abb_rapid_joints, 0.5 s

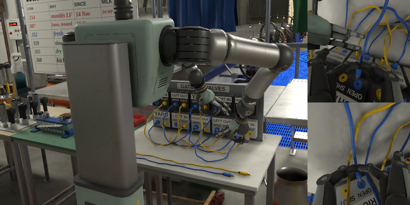R joints 79 42 -122 83 -21 -5 44, 619 -216 36, 36 30 -88, 0 95 32, 0, tips 0 -14 129, 23 88 140, 0 3 133, -23 88 140. L joints 90 3 -115 73 -44 -3 76, 625 -105 158, 27 -31 -91, -1 95 -33, 0, tips 0 12 130, 23 -78 145, 0 -6 132, -23 -79 145. Torso joints 833. Base. Camera -842 -633 668, 83 49 -27, 50 -87 -6
T_ROB_R: MoveAbsJ [78.5,41.5,-122.2,83.4,-21.2,-5.4,43.9], vmax, fine, tool0;
T_ROB_R: g_MoveTo 0.0;
T_ROB_R: Set_thumb [0.0,-13.7,129.3];
T_ROB_R: Set_index [23.0,88.4,140.5];
T_ROB_R: Set_middle [0.0,3.3,132.8];
T_ROB_R: Set_ring [-23.0,88.4,140.5];
T_ROB_L: MoveAbsJ [89.9,2.8,-114.8,73.4,-43.7,-3.3,76.1], vmax, fine, tool0;
T_ROB_L: g_MoveTo 0.0;
T_ROB_L: Set_thumb [0.0,11.6,129.8];
T_ROB_L: Set_index [23.0,-78.4,144.5];
T_ROB_L: Set_middle [0.0,-6.0,132.2];
T_ROB_L: Set_ring [-23.0,-79.0,144.7];
Set_torso [832.5];
Set_base [0.0,0.0,0.0];

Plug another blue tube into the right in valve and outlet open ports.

T_ROB_R: MoveAbsJ [78.3,36.1,-121.2,73.3,-24.0,1.5,44.6], vmax, fine, tool0;
T_ROB_R: Set_thumb [0.0,10.6,109.3];
T_ROB_R: Set_index [23.0,88.3,140.4];
T_ROB_R: Set_middle [0.0,-32.0,93.6];
T_ROB_R: Set_ring [-23.0,87.7,140.8];
T_ROB_L: MoveAbsJ [89.3,0.9,-115.3,65.3,-43.3,1.7,71.5], vmax, fine, tool0;
T_ROB_L: g_MoveTo 0.2;
T_ROB_L: Set_thumb [0.0,-1.4,120.9];
T_ROB_L: Set_index [23.0,-78.4,144.8];
T_ROB_L: Set_middle [0.0,15.0,117.2];
T_ROB_L: Set_ring [-23.0,-78.3,144.7];
Set_base [0.1,0.1,0.0];
